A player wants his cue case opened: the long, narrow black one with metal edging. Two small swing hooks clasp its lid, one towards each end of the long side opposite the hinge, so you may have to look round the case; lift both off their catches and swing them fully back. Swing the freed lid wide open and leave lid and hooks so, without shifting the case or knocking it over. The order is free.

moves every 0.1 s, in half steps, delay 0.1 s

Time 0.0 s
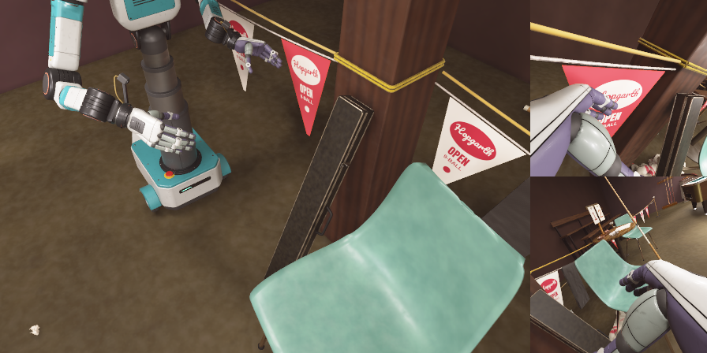C545 R443675476576548544551497414093t515490622i521603619m504605623r487605619l472601598e341678534 L497697586537548421410500457093t515510622i521397619m504395623r487394619l472398598e435671691

hold
Lt507496501i500497499m500499500
Lt534477501i501491496m500490498r500496499
Lt556447489i503477487m500481494r498486493l497496497
Lt551422469i505471479m500465482r497476485l494491493
Lt514414455i504475479m501470481r496471477l491485487
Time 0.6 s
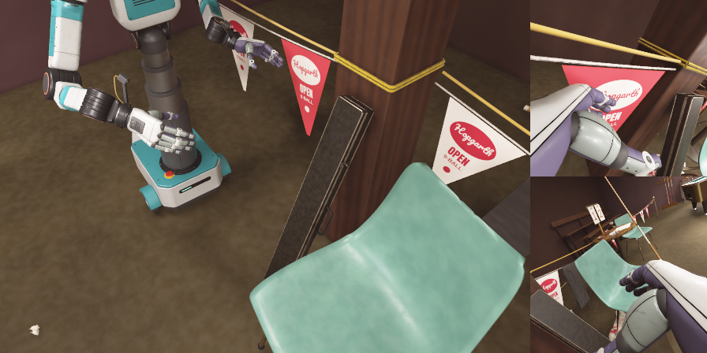C545 R443675476576548544551497414093t515490622i521603619m504605623r487605619l472601598e341678534 L497697586537548421410500457088t550488623i522386614m504385621r487389617l471397598e435671691

Lt484435462i503486486r497479481l492486485
Lt481468482i501497496m500490490r498494494l495494494
Lt490491496i500503503m500495495r499499499l498498497
Lt498499500i499516512m500506505r500504504l499501501
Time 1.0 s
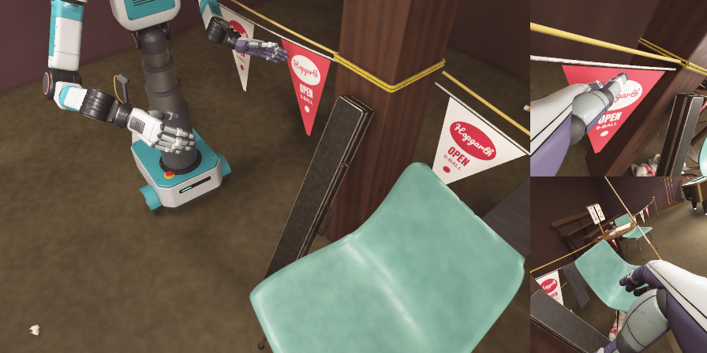C545 R443675476576548544551497414093t515490622i521603619m504605623r487605619l472601598e341678534 L497697586537548421410500457028t562400577i527362595m504353600r483362597l461382584e435671691

Lt500501501i498533516m500527516r501516511l501507506
Lt501503502i497541510m500540517r503535515l503522513
Lt502503502i498530504m500543508r503540511l505533511
Lt504503502m500529502r502533502l504529506
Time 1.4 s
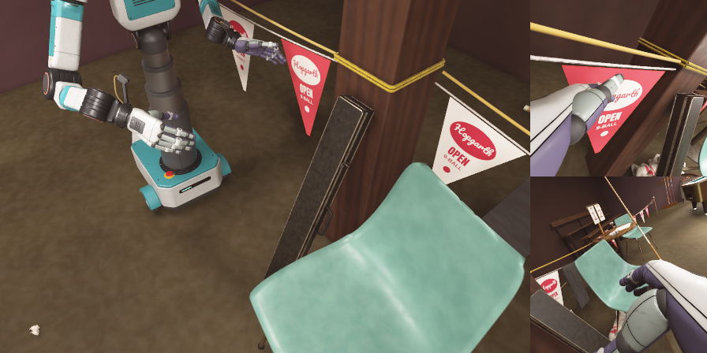C545 R443675476576548544551497414093t515490622i521603619m504605623r487605619l472601598e341678534 L497697586537548421409500457000t561402578i524400611m505385617r485387611l463397594e435671691

Lt503502501i500507499m500514499l503518501
Lm500505499r500508498
Ll501505499
hold
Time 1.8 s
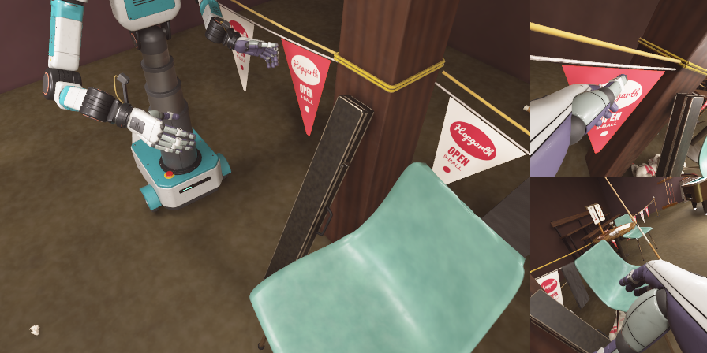C545 R443675476576548544551497414093t515490622i521603619m504605623r487605619l472601598e341678534 L497697586537548421409500457000t564404580i524411610m505407616r486412611l467421598e435671691

L500498493500502497500
L502496481498506493500
L503494470494508488500
L501490458493512482500e501520476
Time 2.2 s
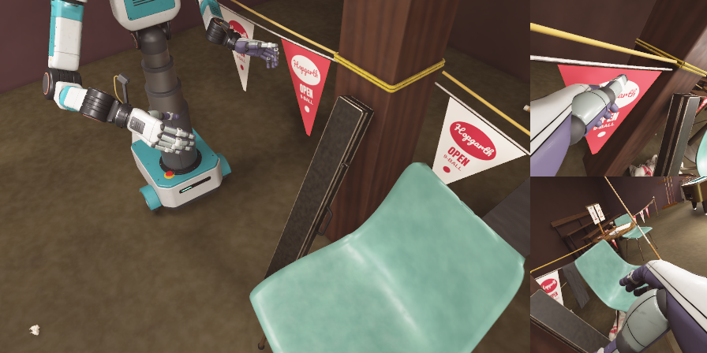C545 R443675476576548544551497414093t515490622i521603619m504605623r487605619l472601598e341678534 L497696583537546419408503460000t565404580i524411610m505407616r486413611l467423596e436673689

L496488445494516478500e500524470
L492488434494520475500e508528463
L486488422493524472500e511530458
L475488409494530468500e514532451
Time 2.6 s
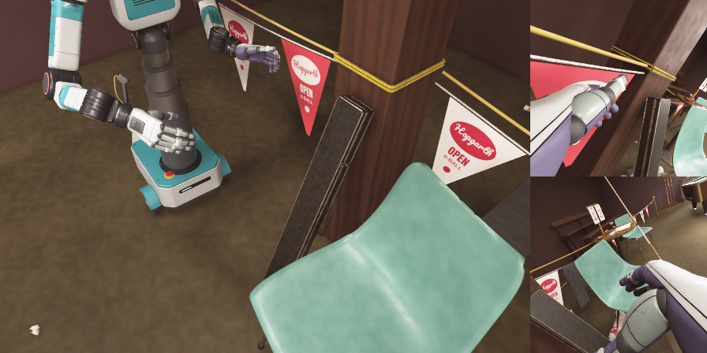C545 R443675476576548544551497414093t515490622i521603619m504605623r487605619l472601598e341678533 L496694571534537413406516470000t565404580i524411610m505407616r486413611l467423596e437678684

L465490399496536465500e515534444
L453496390499540464500e517534438
L440504383503544462500e522532431
L428514379509550462500e525530426
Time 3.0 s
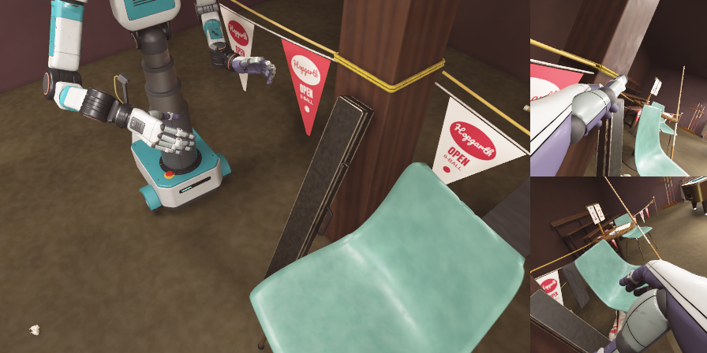C545 R443675476576548544551497414093t515490622i521603619m504605623r487605619l472601598e341678533 L487692545515527405410543498000t565404580i524411610m505407616r486413611l467423596e441687667

L418526379514552461500e527526420
L413538383521552458500e528522416
L414554388527552458500e529518412
L419570397534550455500
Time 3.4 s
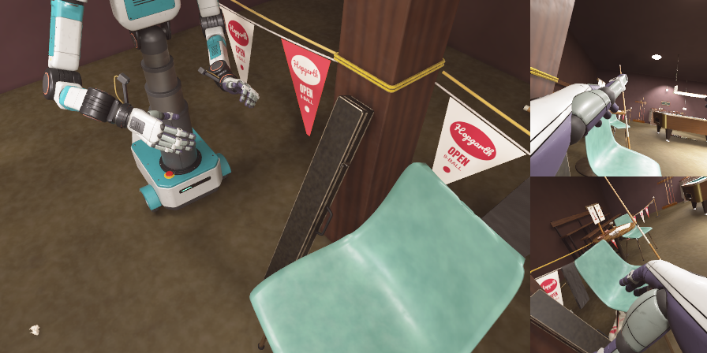C545 R443675476576549544551497414093t515490622i521603619m504605623r487605619l472601598e341678534 L470698521491537407430564532000t565404580i524411610m505407616r486413611l467423596e446691653

L431580408539548454500e529506407
L446586422545542454500e531498406
L466592435549534452500e529492407
R500500500 L494590445550528450500e528488409
